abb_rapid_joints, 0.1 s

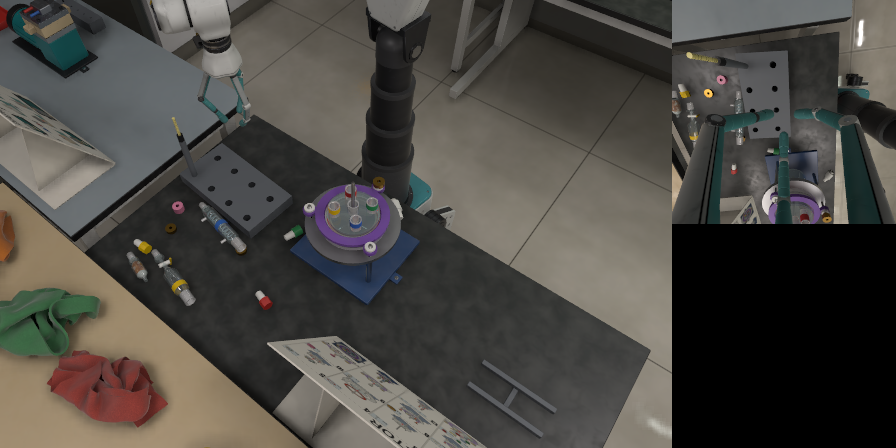R joints 82 45 -90 111 -98 87 94, 426 -121 234, 0 0 -100, -88 47 0, 36, tips 0 -24 200, 21 12 199, -21 12 200. Torso joints 444. Base. Camera 861 741 1130, -37 -43 -82, -74 67 -2
MoveAbsJ [81.9,45.5,-89.8,111.3,-97.8,87.2,94.3], vmax, fine, tool0;
g_MoveTo 35.7;
Set_thumb [0.0,-24.4,199.8];
Set_index [21.1,12.1,199.4];
Set_middle [-20.9,11.9,199.7];
Set_torso [444.5];
Set_base [0.0,0.0,0.0];

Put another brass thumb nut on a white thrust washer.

MoveAbsJ [81.8,45.3,-89.9,110.5,-97.8,86.9,91.6], vmax, fine, tool0;
g_MoveTo 35.3;
Set_index [20.5,11.5,199.3];
Set_middle [-20.7,11.5,199.6];
Set_base [0.0,0.2,0.0];
